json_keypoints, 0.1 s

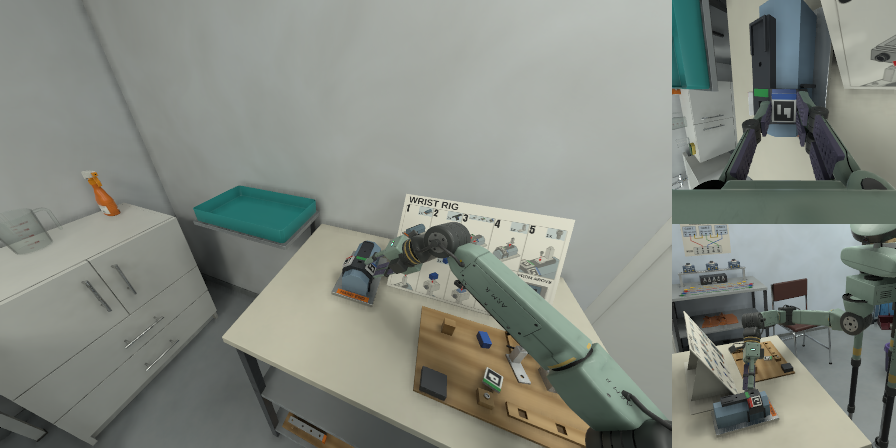R 745 108 902, 28 61 -74, 0 -77 -64, 31. Base. Camera 239 33 1360, 79 31 -53, 37 -93 0
{"arm": {"points": [711.8, 33.9, 990.6, 744.9, 127.1, 918.2, 744.8, 88.0, 885.7]}, "base": [0.0, 0.0, 0.000]}

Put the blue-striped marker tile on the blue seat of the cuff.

{"arm": {"points": [711.9, 33.0, 989.1, 744.7, 130.8, 920.6, 744.6, 84.1, 881.2]}, "base": [0.0, 0.1, 0.001]}
